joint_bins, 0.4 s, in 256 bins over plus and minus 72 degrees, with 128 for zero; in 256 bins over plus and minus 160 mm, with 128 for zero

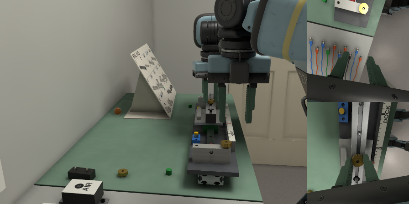R joints 122 11 -89 102 -82 91 165, 411 21 1001, 0 0 -100, -96 -28 0, 23. L joints 140 79 -96 124 -75 103 -44, 368 379 1066, 0 0 -100, -100 0 0, 40. Torso joints 425. Base. Camera 428 964 1268, 17 -94 -28, -98 -17 -3

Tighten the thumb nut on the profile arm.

126 128 130 128 126 130 77 77 128 128 128 128 128 128 128 92 128 128 128 128
